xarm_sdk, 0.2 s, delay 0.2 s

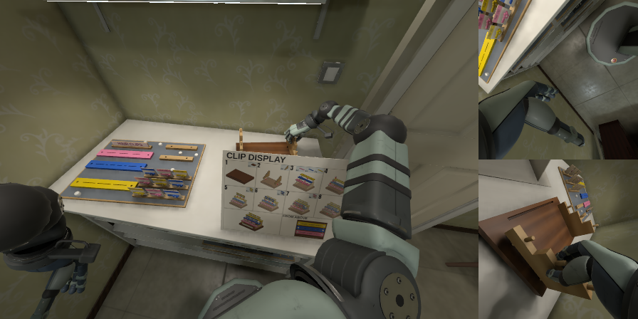R 540 -527 104, 19 -18 -97, 42 90 -8, 9, tips 14 31 104, 19 52 104, 4 52 102, -10 64 102. L 265 248 226, -71 44 -55, -62 0 79, 81, tips 13 10 103, 18 -89 104, 3 -90 105, -11 -90 102. Base. Head -26 47. Camera 125 -37 607, 61 -29 -73, -43 -90 0
right.set_servo_cartesian([539.6, -527.2, 104.4, -175.0, 14.0, 156.0])
right.set_gripper_position(94)
right.move_thumb(13.7, 30.9, 104.4)
right.move_index(18.9, 52.4, 103.9)
right.move_middle(3.8, 52.4, 102.1)
right.move_ring(-10.4, 63.9, 102.1)
left.set_servo_cartesian([265.0, 247.8, 226.2, 125.1, 16.1, -111.2])
left.set_gripper_position(850)
left.move_thumb(12.6, 10.3, 103.3)
left.move_index(17.7, -89.0, 104.3)
left.move_middle(3.4, -89.5, 105.3)
left.move_ring(-10.6, -90.1, 102.1)
base.move(0.0, 0.0, 0.0)
head.move(-25.7, 47.1)

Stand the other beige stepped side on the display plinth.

right.set_servo_cartesian([540.2, -525.1, 102.7, -174.9, 14.0, 156.0])
right.set_gripper_position(0)
right.move_thumb(14.3, 47.7, 98.0)
right.move_index(18.4, 45.3, 101.6)
right.move_middle(4.0, 44.7, 98.5)
right.move_ring(-10.4, 63.7, 102.1)
left.set_servo_cartesian([265.1, 248.1, 226.1, 125.1, 16.0, -111.2])
base.move(0.1, 0.1, 0.0)
